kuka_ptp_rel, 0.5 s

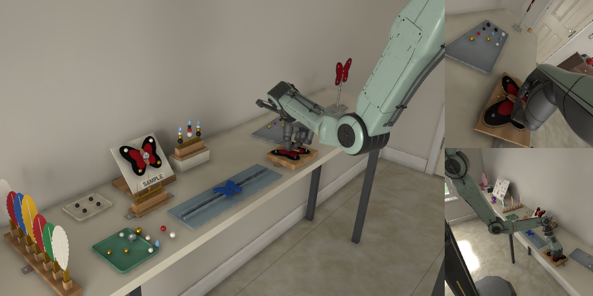R joints 19 14 79 -35 -83 76, 544 -279 32, 0 1 -100, -7 -100 -1, 1, tips 22 40 129, 25 67 131, 8 54 76, -13 52 67. Torso joints 753. Base. Camera -185 848 694, 62 -65 -45, -71 -70 3

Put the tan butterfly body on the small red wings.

PTP_REL {A1 0.02, A2 0.18, A3 -1.60, A4 -0.10, A5 1.16, A6 0.81}
GRIP(0.3)
